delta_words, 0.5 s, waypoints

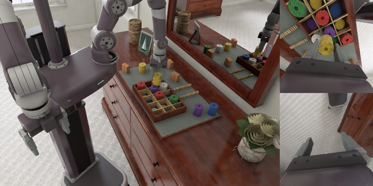R -256 516 381, 0 100 0, 65 0 76, 94. L 117 724 996, 0 100 2, -98 0 21, 51. Base. Camera 877, 1 65 76, 100 -2 0

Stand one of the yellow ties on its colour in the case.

R near 1 tipaway 0 L right 39 down 12 near 132 tipnear 1 cw 8 close 10 B500500500
